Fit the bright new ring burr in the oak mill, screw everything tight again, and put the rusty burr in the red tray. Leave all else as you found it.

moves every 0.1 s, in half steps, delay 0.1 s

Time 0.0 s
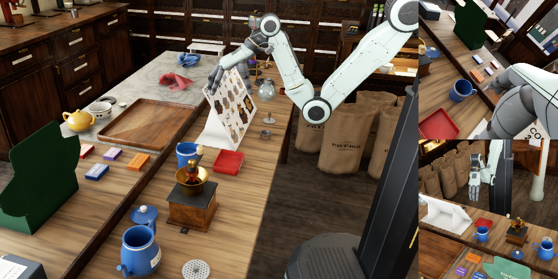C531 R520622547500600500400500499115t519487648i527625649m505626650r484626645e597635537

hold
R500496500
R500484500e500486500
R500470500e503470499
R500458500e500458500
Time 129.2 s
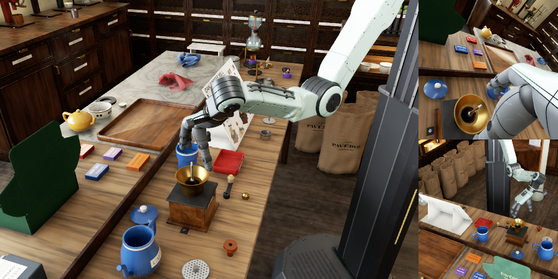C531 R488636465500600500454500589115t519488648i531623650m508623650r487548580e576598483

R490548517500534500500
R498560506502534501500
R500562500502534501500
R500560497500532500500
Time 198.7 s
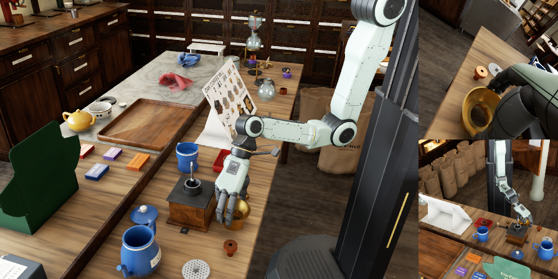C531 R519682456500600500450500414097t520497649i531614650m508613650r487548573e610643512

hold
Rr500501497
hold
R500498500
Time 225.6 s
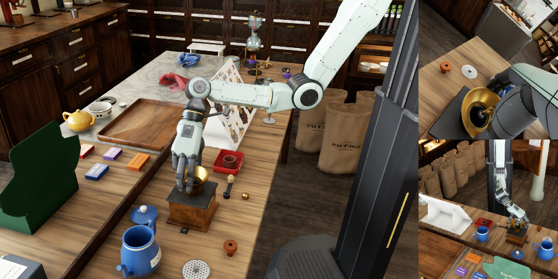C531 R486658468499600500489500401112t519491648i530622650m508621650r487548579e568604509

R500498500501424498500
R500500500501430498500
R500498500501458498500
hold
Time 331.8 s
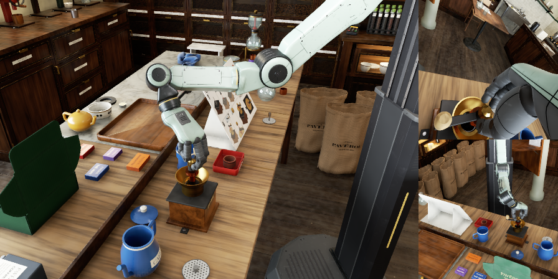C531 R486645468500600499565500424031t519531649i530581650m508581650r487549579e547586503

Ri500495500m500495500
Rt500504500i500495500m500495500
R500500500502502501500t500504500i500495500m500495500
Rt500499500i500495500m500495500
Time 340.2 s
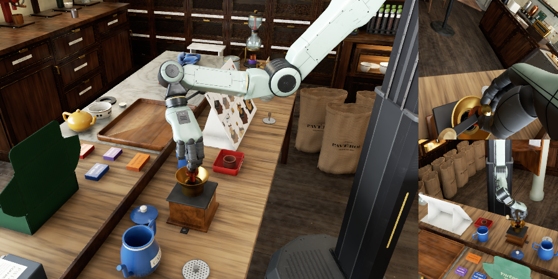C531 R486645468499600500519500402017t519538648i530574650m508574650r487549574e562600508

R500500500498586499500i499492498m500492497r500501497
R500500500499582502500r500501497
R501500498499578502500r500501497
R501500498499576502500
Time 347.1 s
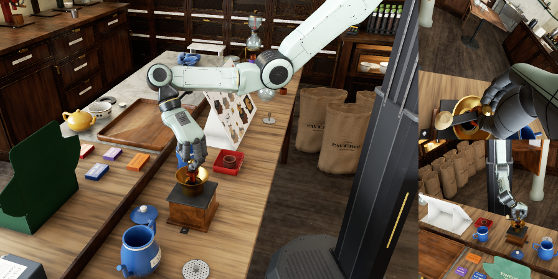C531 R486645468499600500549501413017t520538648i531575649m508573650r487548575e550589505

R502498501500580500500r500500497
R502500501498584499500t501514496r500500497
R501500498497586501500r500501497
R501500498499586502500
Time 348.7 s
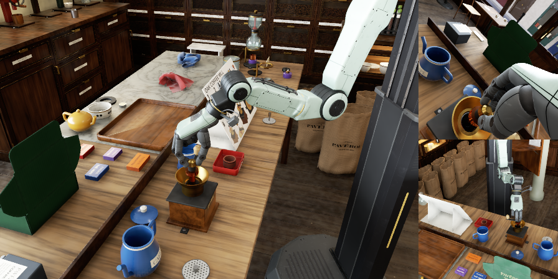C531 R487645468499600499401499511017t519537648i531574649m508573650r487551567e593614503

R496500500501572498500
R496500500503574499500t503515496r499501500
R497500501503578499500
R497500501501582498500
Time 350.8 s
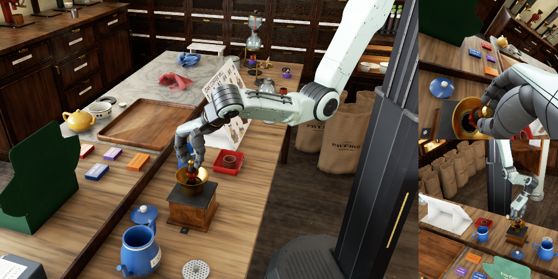C531 R486645468500600500421500561029t518531649i531579650m508580650r486550570e586610496

R500502500502424501500i500501500r501499507
R501502498500428500500
R502500501500430500500r500499505
R501500503500432500500
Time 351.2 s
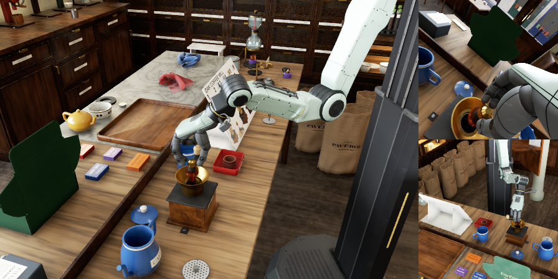C531 R486645468499600501400499509031t519530649i531580649m508581650r487549578e592614504

R500502500498434499500
R500502500498434499500
R500500500500434500500
R500500500500432500500
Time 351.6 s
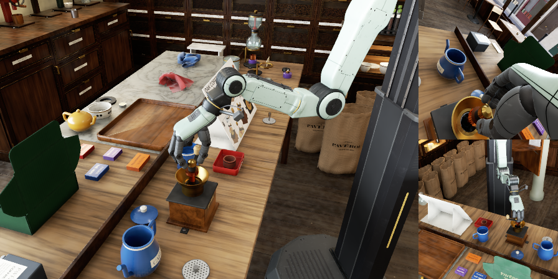C531 R486645468499600501409499460031t519530649i531580649m508581650r487549579e591614508

R500500500498430499500
R497500501498430499500
R497502501499428497500
R500500500501424498500
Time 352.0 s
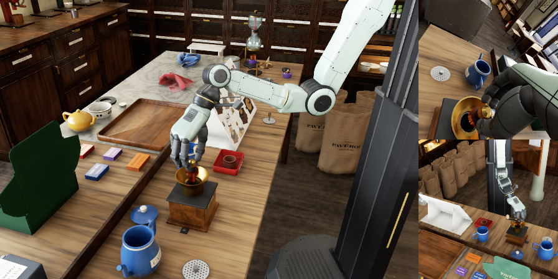C531 R486645468499600500442499419031t519530649i531580649m508581650r487549579e580610509

R500500500500422500500
R500500500499418497500
R500498500501414498500
R500498500501414498500
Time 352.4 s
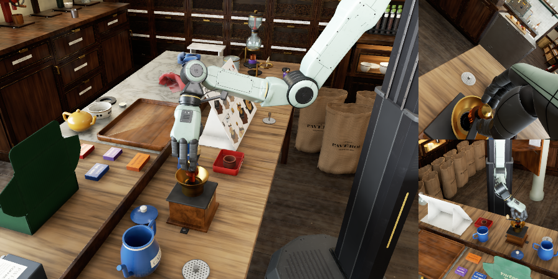C531 R486645468498600500507500400031t519530649i531580649m508581650r487549579e564601509

R500500500501416498500
R500498500501418498500
R501496498501430498500
R501496498501462498500
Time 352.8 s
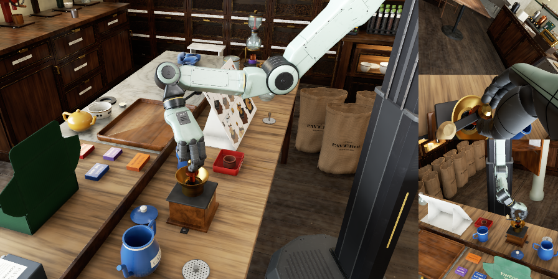C531 R486645468499600499557500418031t519530649i531580649m508581650r487549579e548587504

R502498501
hold
hold
Rt501503500i500499500m500497500
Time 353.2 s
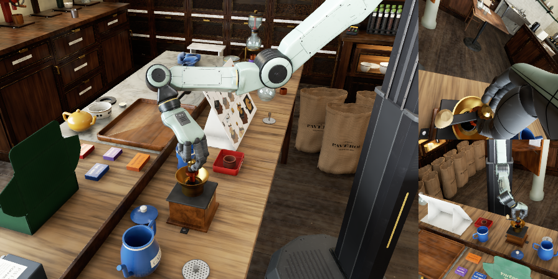C531 R486645468499600499566500424031t519530649i531580649m508581650r487549579e547586503

R498502499t501505500i500497501m500495500
Rm500495500
R500500500502502501500t500504500i500496500m500495500
Rt500504500i500494500m500495500
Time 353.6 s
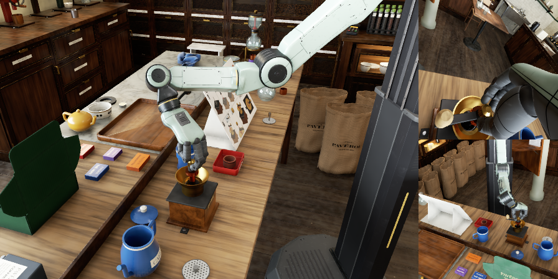C531 R486645468499600500565500424023t520535649i531578650m508576650r487549579e547586503

Ri500494500m500495500
Rt500499500i500499500m500499500
R500500500500502500500t500506498i499498498m500497498r500500499
Rt501512497i499496498m500495497r500500496
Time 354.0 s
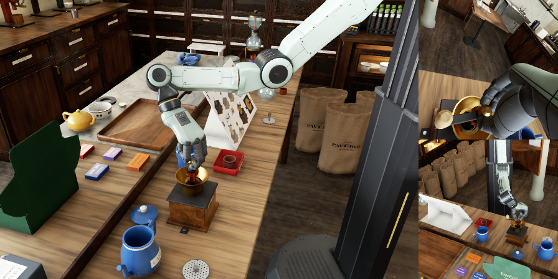C531 R486645468499600500565501424020t520535649i531575651m508574651r487549579e547586503

R499500502498506499500t501516496i499493498m499493497
R500500500498534499500t501515496i499493498r500500496
R502500501500566500500t501511497i499494498r500500497
R502500501500582500500t501510497m500495498r500500497
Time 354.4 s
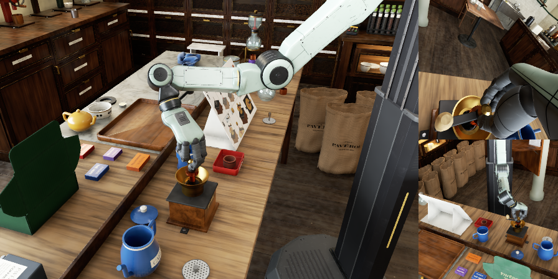C531 R486645468500600500549500413017t519538648i531575650m508573650r487549575e554592506

R500500500500584500500t502512497i499494498m500494498r500501497
R500500500499586502500t502513496i499493498m500493497r500501497
R500500500499586502500t502514496r500501497
R501500498499582502500r500501497
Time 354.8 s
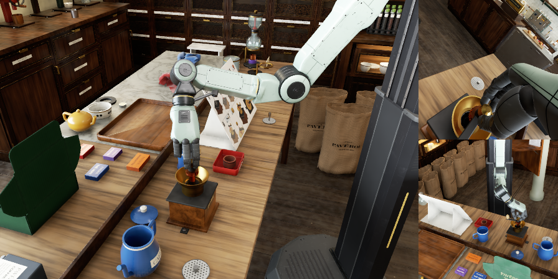C531 R486645468500600500479500402017t519538648i531574650m508573650r487550571e571605510

R501500498499578502500r500501497
R498500499499576502500
R498500499500572500500
R498500499500570500500
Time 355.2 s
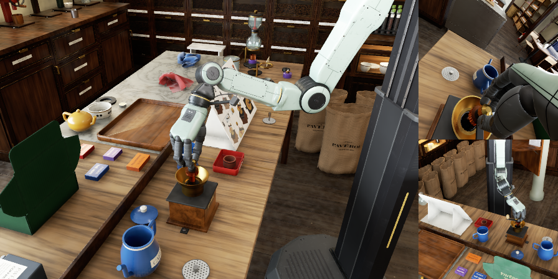C531 R486645468500600500429500430017t519538648i531574650m508573649r487551568e585612509

R498500499499568502500
R498500499499566502500
R498500499500566500500
R498500499500566500500
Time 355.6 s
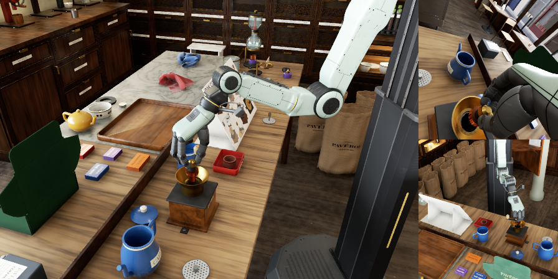C531 R486645468500600499405499467017t519537648i531574650m508573649r487551568e593614507

R498500499502566501500
R498500499502566501500
R498500499501568498500
R496500500501570498500
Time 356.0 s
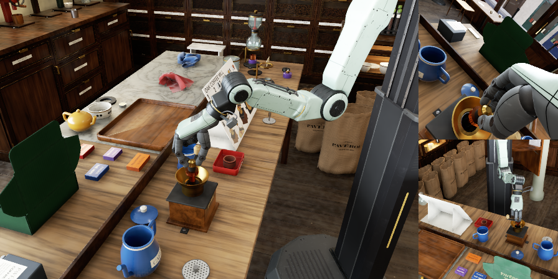C531 R487645468499600499401499517017t519538648i531574650m508573649r487551568e592613502

R496500500501574498500
R497500501501580498500
R497500501501584498500
R497500501501584498500
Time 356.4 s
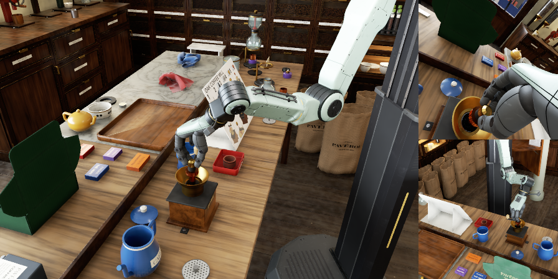C531 R486645468499600499433500574017t518537648i531573649m508572649r487551568e583608492

R497500501501586498500
R497498501502570497500t504515495m500495498r500501500
R497498501502536497500
hold
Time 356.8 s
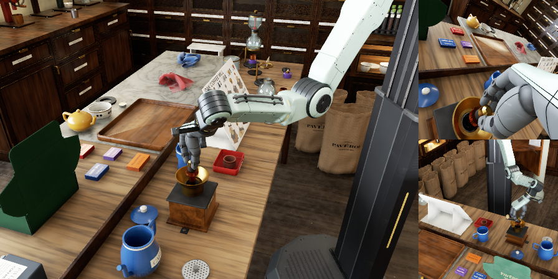C531 R486645468499600500473500596017t518537648i531573649m508573649r487551568e572600485

hold
Rt505516496m500494498
Rt503509498i499497499m500497499
Rt500501500i500499500m500499500
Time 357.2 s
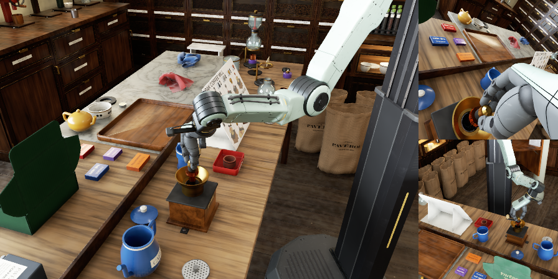C531 R486645468499600500474500597017t518537648i531573649m508573649r487552568e571600485

Rt500499500i500501500m500501500
R499500502
R499500502501482498500t500500499i500502500m500502500
R500500500501450498500
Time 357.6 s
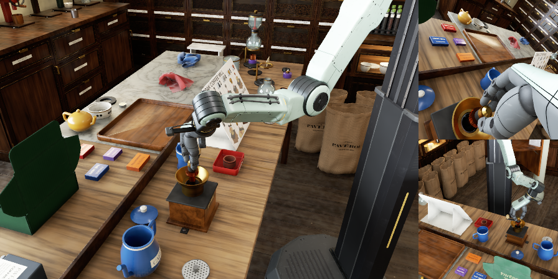C531 R486645468499600500469500595021t518534648i531574649m508574650r487552568e572601485

R502500501500426500500t500497500i500505500m500505500
R503500502500416500500t500497500
R503500502500416500500t500496500
R502502501500418500500t501499500i500502500m500503500r500498504
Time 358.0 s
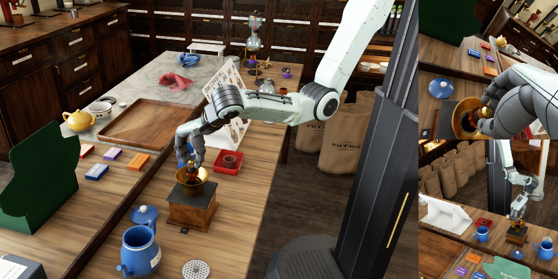C531 R486645468500600500417500556029t518530648i531579649m508579650r487552568e585610495

R500502500500422500500i500502500r500497507
R500502500500426500500r500497508
R500502500499430502500t501501500r500499507
R502502501499432502500r500500505
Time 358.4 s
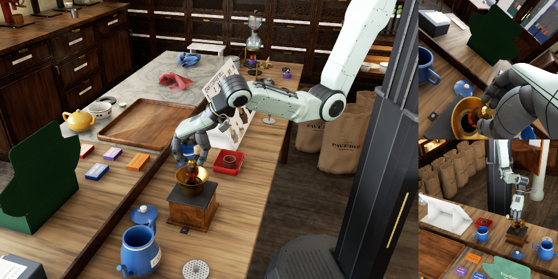C531 R486645468499600501401499510030t518531648i531580649m508581650r487548576e592614503

R502500501498432499500
R500500500498432499500r500500502
R497500501500434500500
R499502502500434500500
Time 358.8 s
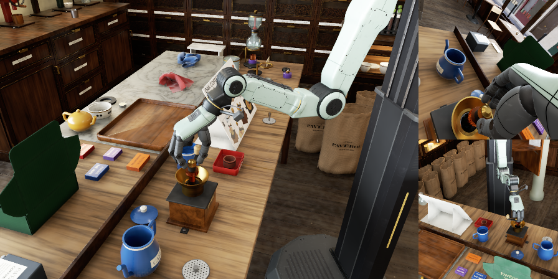C531 R486645468499600501408499460030t519531648i531581649m508581650r487549579e591614507

R500502500498434499500
R500500500498432499500
R500500500501428498500
R499500502501426498500
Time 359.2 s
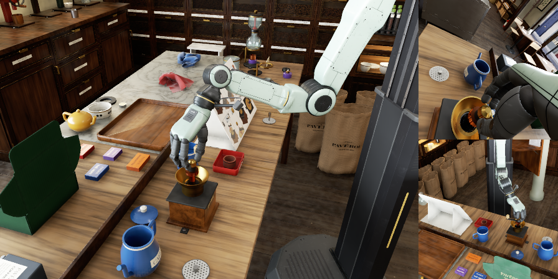C531 R486645468499600501440500420030t519531648i531581649m508581650r487549580e583611509

R500500500499424497500
R500500500499420497500
R500500500501416498500
R500500500501414498500
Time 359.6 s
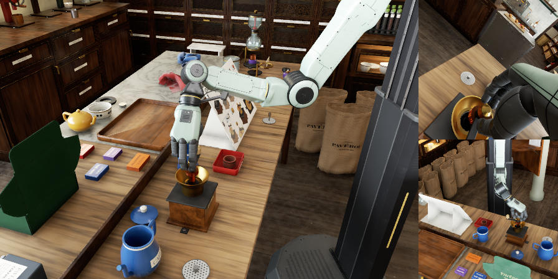C531 R486646468498600500505500400030t519531648i531581649m508581650r487549580e567603509

R500498500499414497500
R500498500501414498500
R501498498501418498500
R503498499501444498500
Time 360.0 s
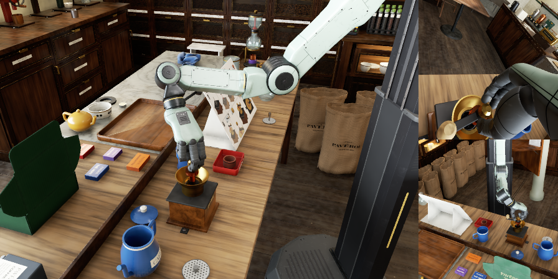C531 R486646468499600499557500418030t519531648i531581649m508581650r487549580e550589504

R503496499501476498500
R502498501
hold
Rt500499500i500501500
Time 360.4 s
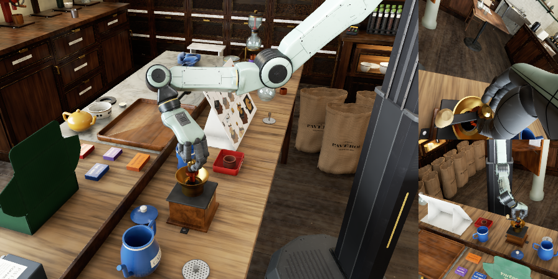C531 R486645468500600500566500425030t519531648i531581649m508581650r487549580e547585503

Rt500502500i500497500m500496500
Rt501503500
R500500500500502500500m500495500
Rt500503500i500497500m500495500
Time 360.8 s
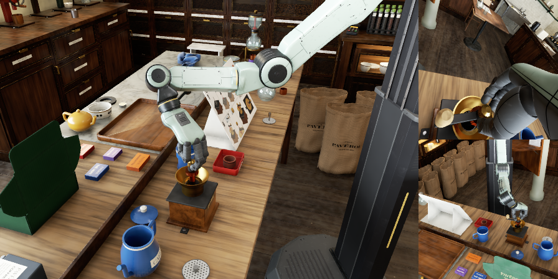C531 R486645468500600500565500424024t520534648i531578649m508577650r487549580e547586503

Ri500497500m500495500
Rt500502501i500497501m500495500
R500500500500502500500t500503501i500496501m500501500
Rt500499500i500496500
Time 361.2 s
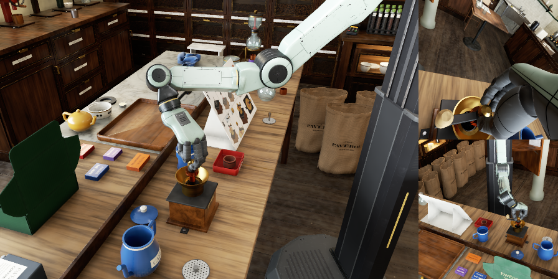C531 R486645468499600500564500424020t519535649i531575650m508574650r487549580e547586503

Ri500493500
R499502502500502500500t501507499i499496499m500495499
R499502502500526500500t501514497i499494498m500492498r500500496
R499500502500558500500t501517496i498492497m500491497
